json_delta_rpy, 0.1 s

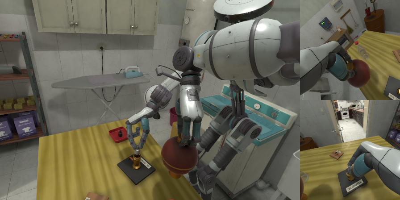R 615 173 133, 11 61 -79, 97 -23 -5, 0, tips 21 44 153, 24 69 154, 9 55 79. L 509 334 290, -1 1 -100, -17 -99 0, 27, tips 20 -33 153, 29 -81 155, 5 -80 154. Camera 777 709 639, -31 -83 -45, -95 31 9

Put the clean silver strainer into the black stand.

{"right": {"position": {"x": 0.0, "y": 1.4, "z": -3.9}}, "left": {"grip": 0.10}}
